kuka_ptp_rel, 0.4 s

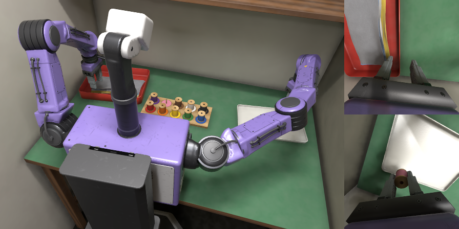R joints 117 57 50 49 79 104 98, 555 -587 896, 1 -1 -100, -58 81 -1, 32. L joints 162 8 -6 109 10 -62 96, 468 314 927, 0 0 -100, -99 12 0, 48. Torso joints 635. Base. Camera -422 -210 1699, 69 12 -71, 19 -98 2

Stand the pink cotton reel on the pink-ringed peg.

R: PTP_REL {A1 6.58, A2 2.71, A3 0.35, A4 17.69, A5 -3.13, A6 1.11, A7 7.24}
R: GRIP(22.4)
